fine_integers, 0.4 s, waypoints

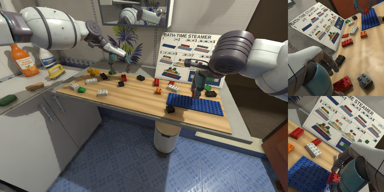R 732 -140 77, 4 -1 -100, 99 -12 4, 25, tips 22 35 153, 34 81 154, 9 81 154. L 890 291 76, 3 -4 -100, -42 90 -5, 58, tips 21 -19 153, 34 -97 154, 9 -97 154. Base. Head 11 38. Camera 264 17 388, 77 15 -61, 20 -98 0
73150,-14005,7702,23259,20598,378,2507,2223,3524,15268,3385,8061,15445,926,8082,15393,88983,29095,7559,-6783,30481,-697,5786,2148,-1897,15349,3354,-9706,15442,883,-9739,15439,0,0,0,1976,6602

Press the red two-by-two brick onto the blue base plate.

72983,-14157,5153,23243,20679,444,1086,2644,6891,13983,3127,6305,14916,808,6413,14700,88889,29155,7614,-6807,30521,-716,5766,2161,-1866,15351,3375,-9645,15467,884,-9727,15448,3,1,-2,1979,6602
